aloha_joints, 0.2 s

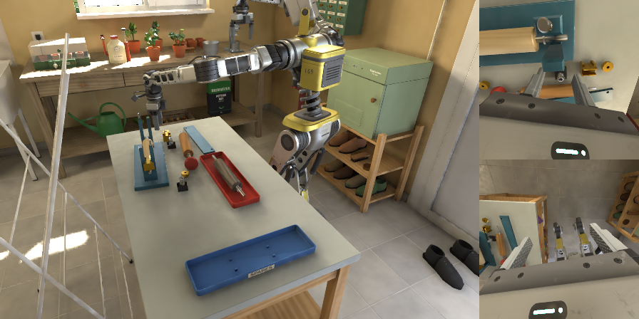R joints 126 3 -100 68 -54 96 -116, 436 31 412, 0 0 -100, 0 -100 0, 110. L joints 51 91 -66 75 94 -75 33, 329 615 123, 0 0 -100, 75 -66 0, 51. Torso joints 433. Base. Camera -908 1183 720, 66 -56 -51, -65 -76 0
[0.882, 1.582, -1.151, 1.316, 1.645, -1.316, 0.576, 0.46, 2.192, 0.047, -1.752, 1.179, -0.945, 1.682, -2.031, 1.00, 0.433, 0.000, 0.000, 0.000]

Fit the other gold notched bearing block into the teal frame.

[0.894, 1.510, -1.125, 1.353, 1.581, -1.333, 0.945, 0.46, 2.192, 0.048, -1.752, 1.179, -0.945, 1.682, -2.031, 1.00, 0.433, 0.000, 0.000, 0.000]
